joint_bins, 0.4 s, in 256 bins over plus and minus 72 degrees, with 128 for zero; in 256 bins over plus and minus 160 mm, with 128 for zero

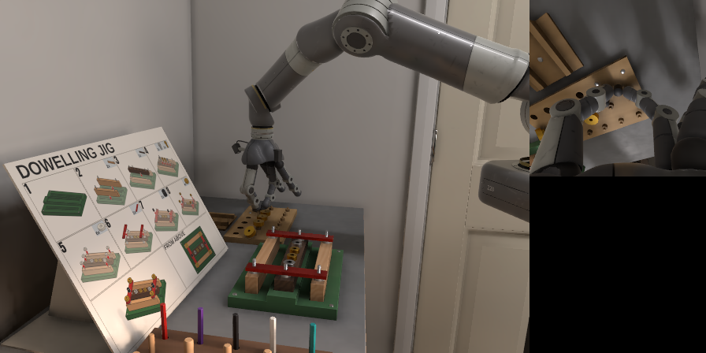R joints 17 63 -50 78 30 74 48, 514 -475 898, 0 0 -100, -80 -59 0, 14, tips 0 -19 176, 30 123 159, 0 18 178, -30 122 160. Torso joints 798. Base. Camera 743 673 1243, -20 -95 -23, -98 20 2

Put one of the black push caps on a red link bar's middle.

128 127 128 128 127 129 128 0 128 128 127 128 122 133 128 125 126 128 123 132 128 128 128 128
